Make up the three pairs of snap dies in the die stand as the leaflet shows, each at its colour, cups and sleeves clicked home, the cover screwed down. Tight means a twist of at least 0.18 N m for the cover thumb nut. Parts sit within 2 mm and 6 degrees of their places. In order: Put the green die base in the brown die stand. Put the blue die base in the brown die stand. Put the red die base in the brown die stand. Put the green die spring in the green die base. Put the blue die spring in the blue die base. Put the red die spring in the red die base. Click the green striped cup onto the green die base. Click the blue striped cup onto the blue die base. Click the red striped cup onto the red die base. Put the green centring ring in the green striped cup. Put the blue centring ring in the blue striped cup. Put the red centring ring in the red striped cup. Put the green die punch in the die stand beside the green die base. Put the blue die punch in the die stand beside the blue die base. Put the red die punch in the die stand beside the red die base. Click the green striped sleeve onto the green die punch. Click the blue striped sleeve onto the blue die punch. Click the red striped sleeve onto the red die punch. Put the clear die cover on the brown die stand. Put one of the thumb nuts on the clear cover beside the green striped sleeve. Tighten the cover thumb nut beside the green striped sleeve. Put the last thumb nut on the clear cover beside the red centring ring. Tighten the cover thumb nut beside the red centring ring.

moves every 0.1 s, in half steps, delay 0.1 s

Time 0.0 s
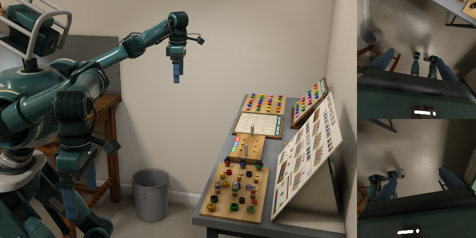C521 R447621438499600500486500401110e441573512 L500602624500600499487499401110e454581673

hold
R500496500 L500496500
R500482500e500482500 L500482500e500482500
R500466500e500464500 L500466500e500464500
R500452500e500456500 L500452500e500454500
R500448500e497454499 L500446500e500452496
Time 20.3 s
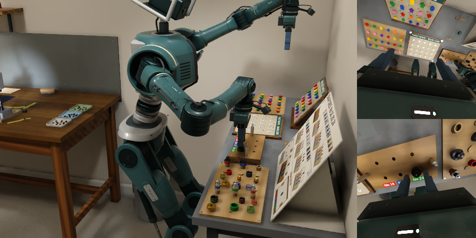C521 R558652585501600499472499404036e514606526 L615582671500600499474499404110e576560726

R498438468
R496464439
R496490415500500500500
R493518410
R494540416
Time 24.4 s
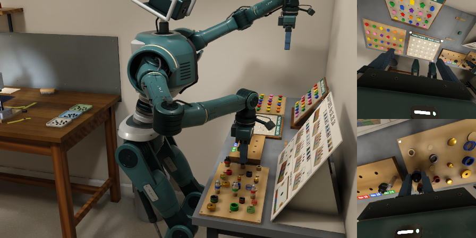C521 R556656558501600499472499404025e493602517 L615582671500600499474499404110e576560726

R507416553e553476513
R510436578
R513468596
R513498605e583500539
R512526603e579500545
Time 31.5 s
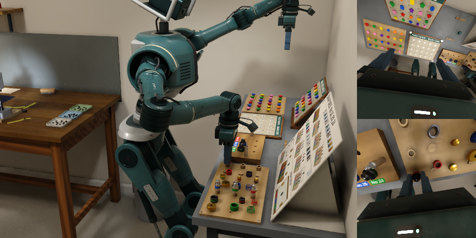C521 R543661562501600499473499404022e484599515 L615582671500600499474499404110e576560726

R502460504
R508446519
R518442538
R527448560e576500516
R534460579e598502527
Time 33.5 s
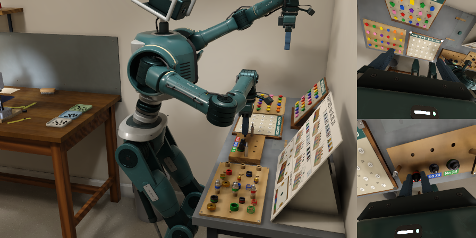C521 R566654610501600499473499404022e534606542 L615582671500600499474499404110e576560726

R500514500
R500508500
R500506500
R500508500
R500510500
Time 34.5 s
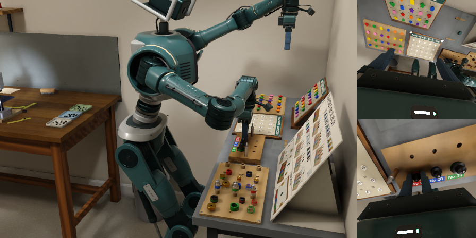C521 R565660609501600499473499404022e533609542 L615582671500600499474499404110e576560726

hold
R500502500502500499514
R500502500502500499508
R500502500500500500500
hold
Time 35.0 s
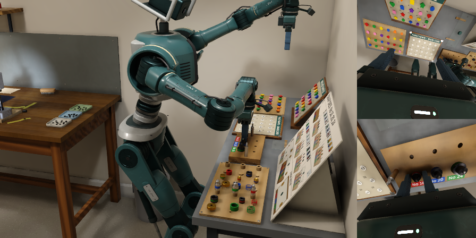C521 R565660609501600500473500404030e532610542 L615582671500600499474499404110e576560726

hold
hold
R501478502
R501454502
R499444498
R499444492
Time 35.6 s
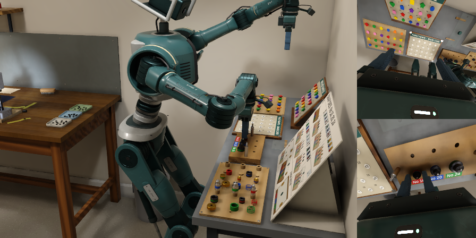C521 R566656609501600499473500404030e533607542 L615582671500600499474499404110e576560726

R498456468500502500500
R495470441500504500500
R491480415500506500500
R490484402500508500500
R490488396500508500500
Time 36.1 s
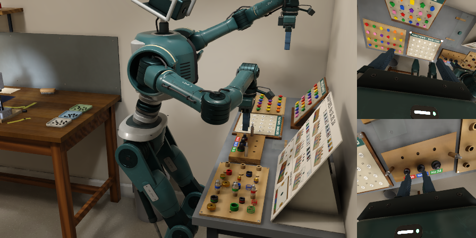C521 R564645598501600499470500405030e526602533 L615582671500600499474499404110e576560726

R491492393500506500500
R490494392500506500500
R489496394499508503500
R489498394499508503500
R491500393500508500500
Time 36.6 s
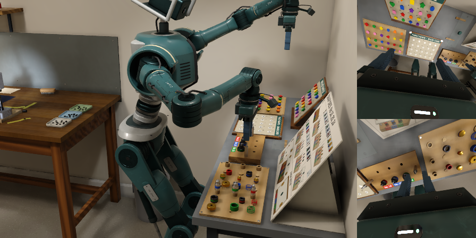C521 R561643572501600500464500407030e504598519 L615582671500600499474499404110e576560726

R490500392499508498500
R489502394499506498500
R492504395500506500500
R491506393498508501500
R490510392498508501500
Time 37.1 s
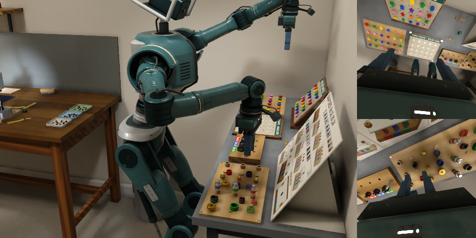C521 R557643540501600500458500409030e486595515 L615581671500600499474499404110e576560726

R489512394499508498500
R489516394499508498500
R492518395498508501500
R491526398498506501500
R491534404499506498500
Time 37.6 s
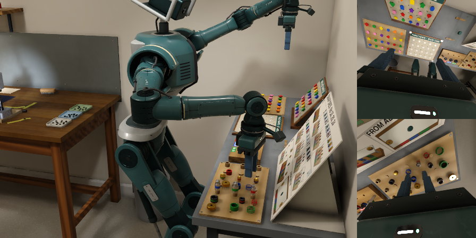C521 R553647511500600499451500413030e478593514 L615581671500600499474499404110e576560726

R493542421499506498500e506502500
R495548441498506501500e507500501
R498542468e507506501
R500532489
R500516500499502498500
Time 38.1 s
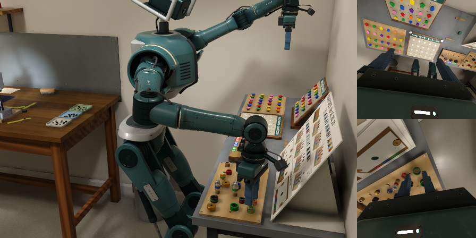C521 R551658492500600499447500415030e479595514 L615582671500600499474499404110e576560726

R501504502
hold
hold
R500506500
R501512502
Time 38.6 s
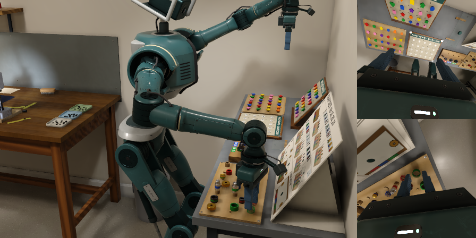C521 R551660492501600499446500416030e479595514 L615582671500600499474499404110e576560726

R501516502
R500514500
R500510500
R500506500
hold
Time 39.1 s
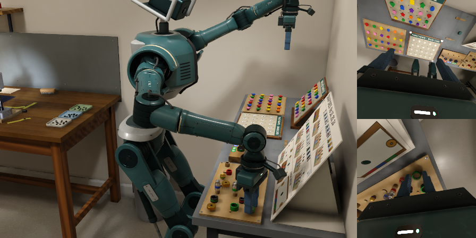C521 R551663492501600499446500416030e479596514 L615582671500600499474499404110e576560726

hold
R500500500500500500493
hold
hold
R500500500500500500493
hold
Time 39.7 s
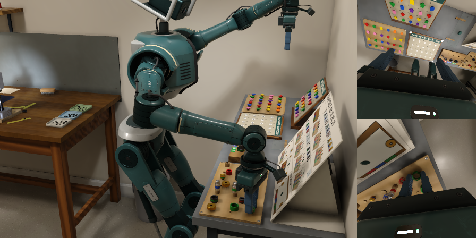C521 R551664492501600499446500416023e479596514 L615582671500600499474499404110e576560726

hold
hold
R500500500500500500493
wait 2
R500480500
R501460502
R500448504
R501448513
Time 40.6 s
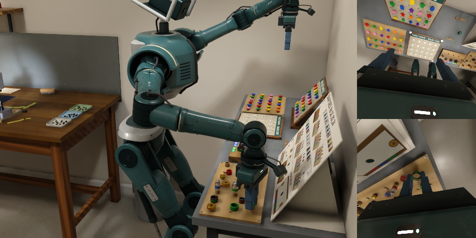C521 R551661492501600499446500416021e479595514 L615582671500600499474499404110e576560726

R503454540
R504460568501500502500
R503466587
R505470595
R505474602
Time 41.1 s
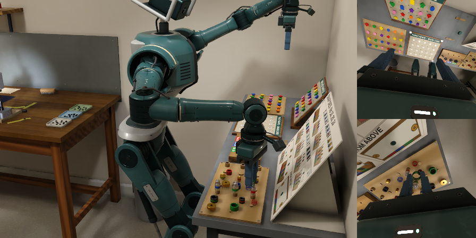C521 R552647506501600499446499416021e477593514 L615582671500600499474499404110e576560726

R505478602
R506480604
R506482604
R506484604
R506486604e548500506
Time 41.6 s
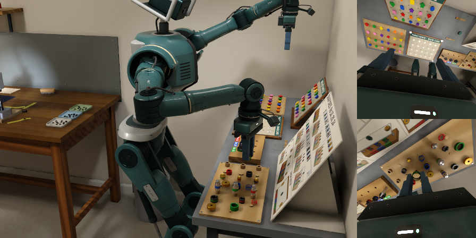C521 R554641533501600499446499416021e481593514 L615582671500600499474499404110e576560726

R506490604
R506494604501498502500
R505498602
R506504604
R505514602
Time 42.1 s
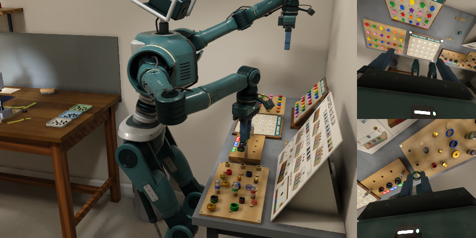C521 R557639561501600499447499415021e497595517 L615582671500600499474499404110e576560726

R503522598
R503534576
R502542553
R501540528
R500530511
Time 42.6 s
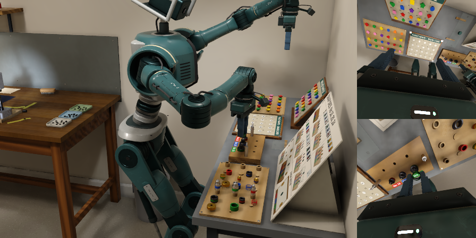C521 R558645583501600499447499415021e514601524 L615582671500600499474499404110e576560726

R501516502500500500500
hold
R500500500
hold
R500502500
R500508500
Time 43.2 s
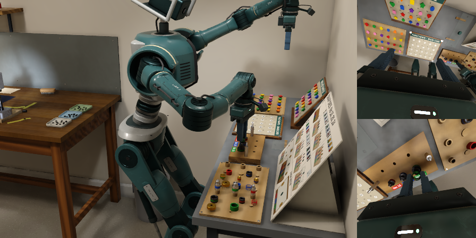C521 R558650586501600499447500415021e514603525 L615582671500600499474499404110e576560726

R500516500
R500516500
R500514500
R500510500
R500508500
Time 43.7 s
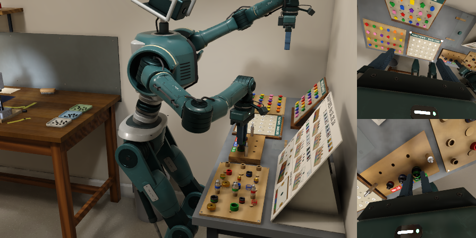C521 R558654586501600499447500415021e514604525 L615582671500600499474499404110e576560726

R500510500
R499512498
R500512500
R500512500
hold
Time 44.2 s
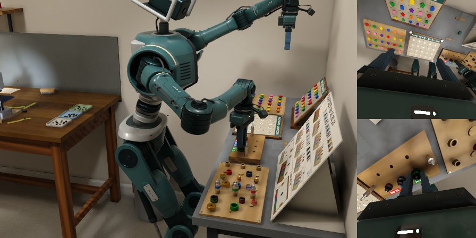C521 R558656585501600499447500415021e513606525 L615582671500600499474499404110e576560726

hold
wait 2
R500502500500500500514
R500502500500500500508
hold
hold
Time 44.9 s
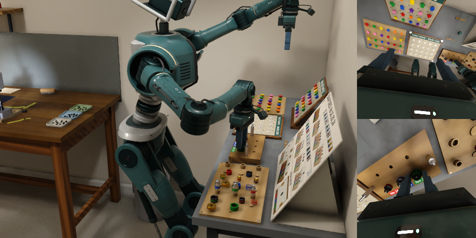C521 R558657586501600499447500415029e513606525 L615582671500600499474499404110e576560726

hold
hold
R502478499
R501456497
R500440489
R499436477
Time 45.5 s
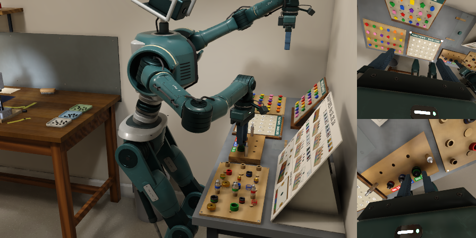C521 R558651585501600499447500415029e514604525 L615582671500600499474499404110e576560726

R498448449
R498466421
R497488404e430476466
R498504399
R497516398
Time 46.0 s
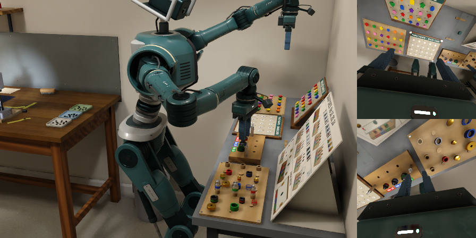C521 R557641566501600499447500415029e503597519 L615581671500600499474499404110e576560726

R498522399
R497528402
R497532402499502498500
R497536404
R498540410
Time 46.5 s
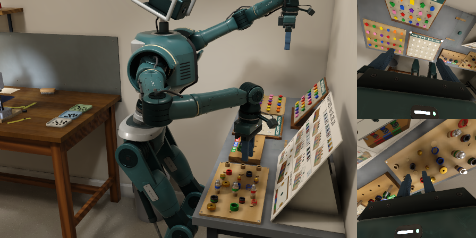C521 R556649539501600499446500416029e486595515 L615582671500600499474499404110e576560726

R499542425
R499540440
R498534464
R498526484
R500516496
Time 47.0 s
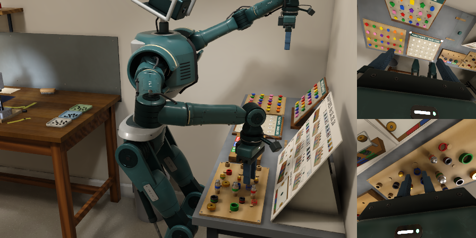C521 R555658524501600499446500416029e480596514 L615582671500600499474499404110e576560726

hold
hold
hold
R500504500
R500510500
R500514500
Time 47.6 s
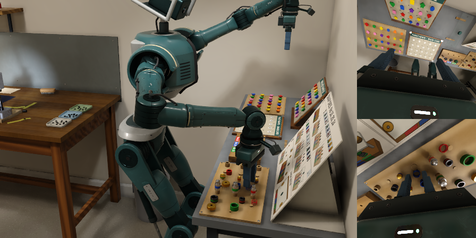C521 R555661523501600499446500416029e480597514 L615582671500600499474499404110e576560726

R500514500
R500510500
R500506500
hold
hold
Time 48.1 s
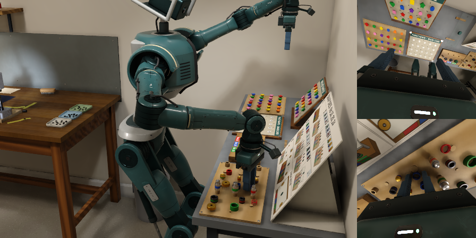C521 R555663523501600499446500416029e481597515 L615582671500600499474499404110e576560726

R500500500500500500493
hold
R500500500500500500493
hold
R500500500500500500493
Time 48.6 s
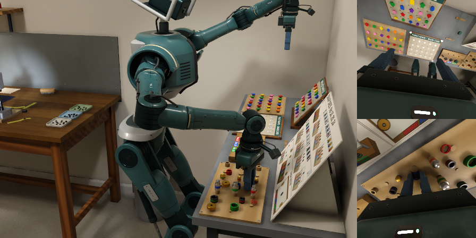C521 R555664523501600499446500416018e481597515 L615582671500600499474499404110e576560726

hold
R500500500500500500493
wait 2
R500480500
R501460502
R501446517
R502442536
R504446561
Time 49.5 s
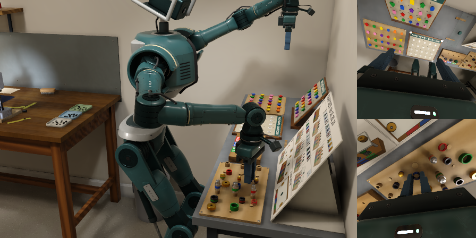C521 R555656525501600499446500416018e480596514 L615582671500600499474499404110e576560726

R506454582
R506466593e538494504
R507472597501498502500e548496506
R508478598
R506482599
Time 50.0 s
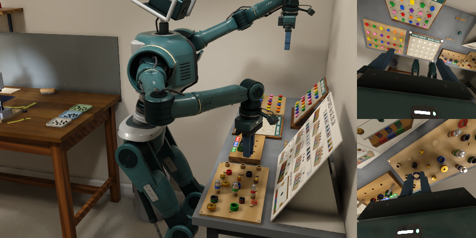C521 R557645543501600498446499416018e488595515 L615582671500600499474499404110e576561726

R504488600
R507492601
R507496601
R507500601
R506508599
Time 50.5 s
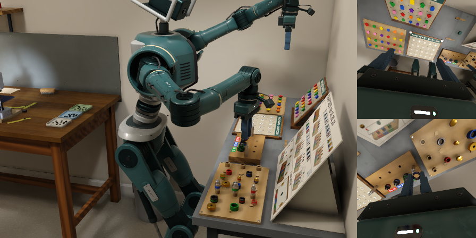C521 R560642573501600499447499415018e507598521 L615581671500600499474499404110e576560725

R506516595
R506526578
R504532557
R502532532
R501526513500500500500
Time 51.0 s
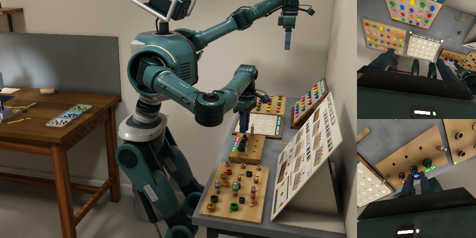C521 R562647596501600499447500415018e524602532 L615582671500600499474499404110e576560726

R499516503
hold
hold
hold
R502508499
R502516499
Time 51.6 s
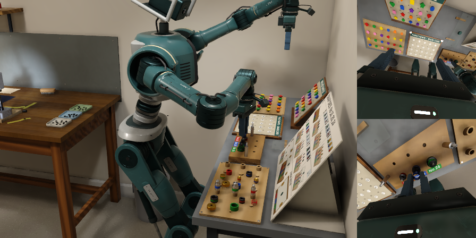C521 R562650598501600499447500415018e525604533 L615582671500600499474499404110e576561726

R500516500
R500512500
R500510500
R500510500
R500510500
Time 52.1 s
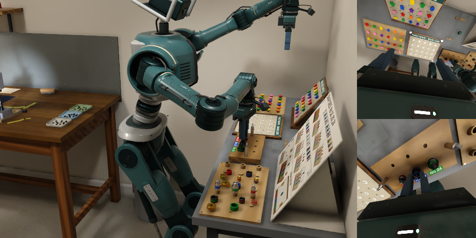C521 R562654597501600499447500415018e524606533 L615582671500600499474499404110e576561726

R500510500
R500512500
R500512500
hold
R500502500
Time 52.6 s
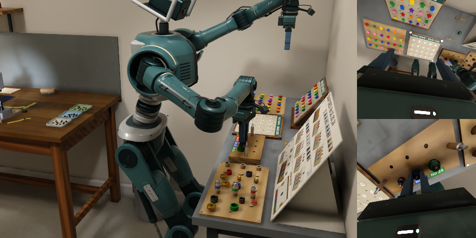C521 R562657597501600499447500415018e524607533 L615582671500600499474499404110e576561726

hold
hold
R500502500500500500514
R500502500500500500508
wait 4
R500478500
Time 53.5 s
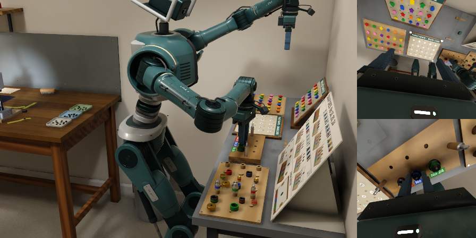C521 R562657597501600499447500415026e524608533 L615582671500600499474499404110e576561726

R500456500
R501446497
R501446491500502500500
R498454464500504500500
R497466434500504500500
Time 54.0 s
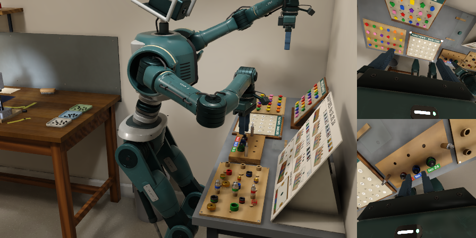C521 R562648597501600499447500415026e525603532 L615582671500600499474499404110e576561726

R497474413500504500500
R497478402500506500500
R497482398500506500500
R495486394500506500500
R495490394500508500500
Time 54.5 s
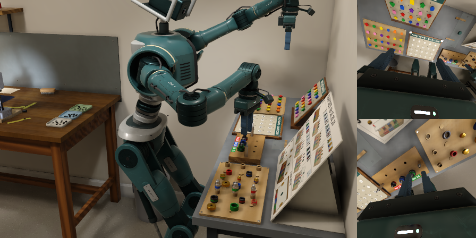C521 R560639574501600499442500418026e508597521 L615582671500600499474499404110e576561726

R495490394500508500500
R496494396498506501500e438478480
R495496394498506501500e445482486
R495498394500506500500
R495502394500506500500
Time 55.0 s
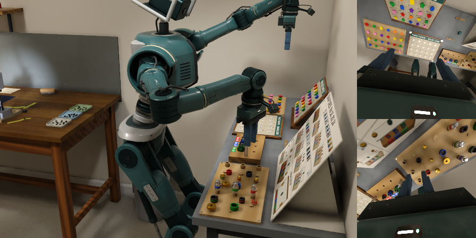C521 R558637545501600499437500422026e490593515 L615581671500600499474499404110e576560726

R495508394500506500500
R495512394497506499500
R496520396497506499500
R497528402500508500500
R496544417500508500500
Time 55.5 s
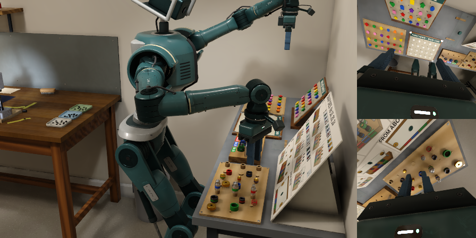C521 R556640516501600499433500426026e481592514 L615582671500600499474499404110e576560726

R498558436
R498568464497502499500
R500570489497502499500
R500554500
R501534502
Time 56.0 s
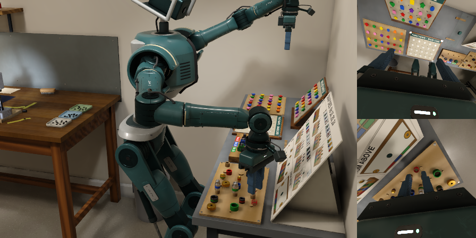C521 R555655502501600499430500428026e481595514 L615582671500600499474499404110e576560726

R501516502
R500506500
hold
hold
R500506500
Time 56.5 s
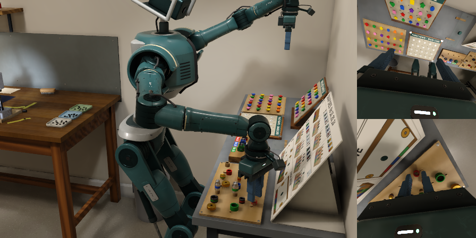C521 R555660502501600499430500429026e481597514 L615582671500600499474499404110e576560726

R500512500
R500514500
R500514500
R500510500
R500506500
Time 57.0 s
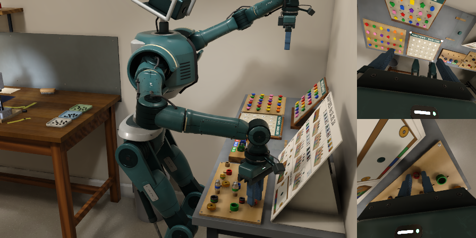C521 R555663502501600499430500429026e481597515 L615582671500600499474499404110e576560726

hold
hold
R500500500500500500493
hold
R500500500500500500493
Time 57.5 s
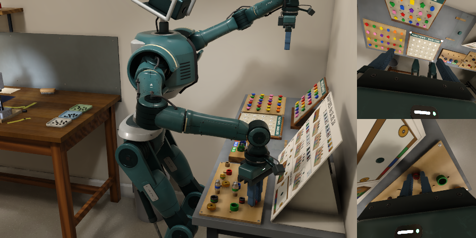C521 R555664502501600499430500429019e481597515 L615582671500600499474499404110e576560726

hold
R500498500500500500494
hold
R500500500500500500494
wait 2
R501478502
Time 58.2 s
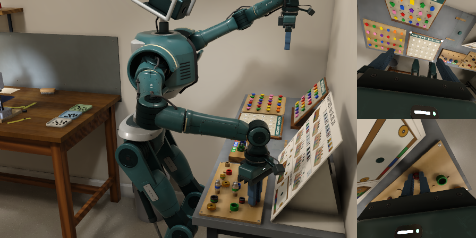C521 R555664502501600499430500429015e481597515 L615582671500600499474499404110e576560726

R501454502
R500436500
R499432503
R501444519
R502460542
